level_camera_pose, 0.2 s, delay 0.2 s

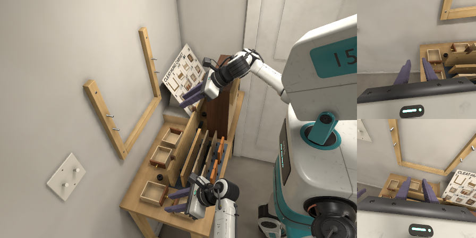R -42 596 696, -74 65 18, 24 0 97, 40. L -121 812 375, -74 64 19, 24 0 97, 40. Base. Camera 1040, -8 70 71, 99 11 0
R490649424426565518524500597040 L470703344426564519524500597040 B500500500

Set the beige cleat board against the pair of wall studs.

B492501412
